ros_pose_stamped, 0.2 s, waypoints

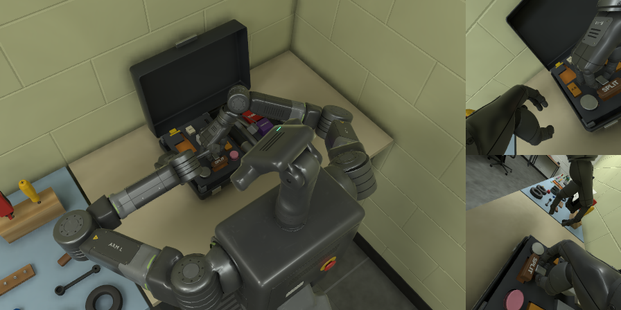R 430 -98 99, 0 0 -100, 2 100 0, 13, tips 15 33 124, 23 60 125, 6 60 125, -10 42 56, -22 41 51. L 405 57 152, 0 0 -100, -100 -1 0, 38, tips 15 -20 124, 24 -73 125, 7 -73 125, -10 -40 65, -21 -39 60. Base. Camera -258 328 1268, 46 -33 -82, -59 -81 0
right_pose: {position: {x: 0.4301, y: -0.0984, z: 0.0991}, orientation: {x: -0.008, y: -1.000, z: 0.001, w: 0.002}}
right_gripper: {position: 0.0128}
right_thumb: {thumb_x: 0.0147, thumb_y: 0.0325, thumb_z: 0.1238}
right_index: {index_x: 0.0230, index_y: 0.0602, index_z: 0.1252}
right_middle: {middle_x: 0.0059, middle_y: 0.0604, middle_z: 0.1247}
right_ring: {ring_x: -0.0104, ring_y: 0.0423, ring_z: 0.0561}
right_little: {little_x: -0.0218, little_y: 0.0415, little_z: 0.0507}
left_pose: {position: {x: 0.4052, y: 0.0572, z: 0.1515}, orientation: {x: -0.710, y: 0.705, z: 0.000, w: 0.001}}
left_gripper: {position: 0.0381}
left_thumb: {thumb_x: 0.0150, thumb_y: -0.0199, thumb_z: 0.1241}
left_index: {index_x: 0.0235, index_y: -0.0732, index_z: 0.1255}
left_middle: {middle_x: 0.0066, middle_y: -0.0729, middle_z: 0.1249}
left_ring: {ring_x: -0.0096, ring_y: -0.0401, ring_z: 0.0655}
left_little: {little_x: -0.0213, little_y: -0.0393, little_z: 0.0596}
base: {forward: 0.0000, left: 0.0000, turn_left: 0.000}

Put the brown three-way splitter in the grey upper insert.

right_pose: {position: {x: 0.4298, y: -0.0997, z: 0.0991}, orientation: {x: -0.009, y: -1.000, z: 0.001, w: 0.002}}
right_gripper: {position: 0.0003}
right_thumb: {thumb_x: 0.0170, thumb_y: 0.0509, thumb_z: 0.1180}
right_index: {index_x: 0.0216, index_y: 0.0503, index_z: 0.1219}
right_middle: {middle_x: 0.0055, middle_y: 0.0519, middle_z: 0.1210}
right_ring: {ring_x: -0.0106, ring_y: 0.0425, ring_z: 0.0559}
right_little: {little_x: -0.0214, little_y: 0.0415, little_z: 0.0506}
left_pose: {position: {x: 0.4053, y: 0.0573, z: 0.1515}, orientation: {x: -0.710, y: 0.705, z: 0.000, w: 0.002}}
left_gripper: {position: 0.0376}
left_thumb: {thumb_x: 0.0149, thumb_y: -0.0204, thumb_z: 0.1241}
left_index: {index_x: 0.0240, index_y: -0.0733, index_z: 0.1254}
left_middle: {middle_x: 0.0066, middle_y: -0.0720, middle_z: 0.1249}
left_ring: {ring_x: -0.0096, ring_y: -0.0401, ring_z: 0.0656}
left_little: {little_x: -0.0207, little_y: -0.0391, little_z: 0.0593}
base: {forward: 0.0002, left: 0.0000, turn_left: 0.000}
